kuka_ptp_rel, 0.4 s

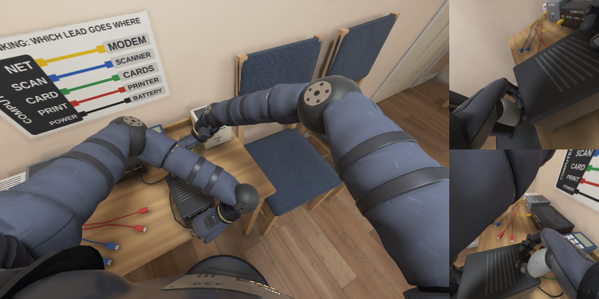R joints 90 -16 -137 57 5 49 117, 394 195 138, -52 0 -85, -5 100 3, 19, tips 15 29 125, 24 64 125, 6 62 124, -10 40 66, -21 39 59. L joints 66 11 -115 106 -98 100 55, 273 98 41, 13 10 -99, 63 -78 0, 7, tips 14 -36 124, 23 -58 125, 5 -59 124, -10 -43 56, -22 -42 51. Torso joints 744. Base. Head 9 54. Camera 117 8 686, 58 9 -81, 15 -99 0

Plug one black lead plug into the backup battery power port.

R: PTP_REL {A1 -0.17, A2 -0.14, A3 -0.06, A4 -0.43, A5 -0.01, A6 0.25, A7 0.05}
R: GRIP(27.5)
R: SET_middle({middle_x 0.0, middle_y 2.7, middle_z 0.1})
L: PTP_REL {A1 0.41, A2 0.86, A3 0.20, A4 -0.73, A5 0.03, A6 -0.28, A7 -0.82}
L: GRIP(0.0)
L: SET_thumb({thumb_x 1.3, thumb_y -9.3, thumb_z -6.2})
L: SET_index({index_x -0.4, index_y 4.4, index_z -1.8})
L: SET_middle({middle_x -0.2, middle_y 4.3, middle_z -2.5})
